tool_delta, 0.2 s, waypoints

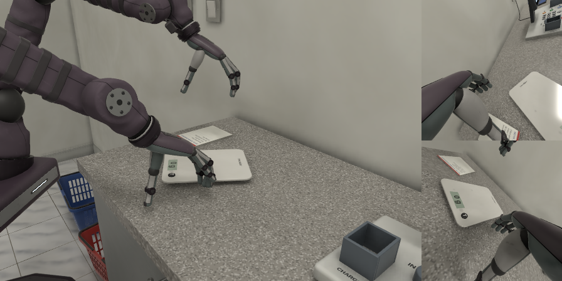R -78 385 620, 8 100 -6, 81 -3 58, 114, tips 15 -24 137, 21 110 141, 4 109 141, -13 110 136, -28 111 118. L -10 243 902, -4 100 -5, -100 -4 7, 114, tips 15 24 137, 21 -109 141, 4 -109 141, -13 -110 136, -28 -111 118. Camera 1292, 0 40 92, 100 1 0

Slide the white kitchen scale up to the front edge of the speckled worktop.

R468487468500500500500t500500500i500500500 L546469534495509488500
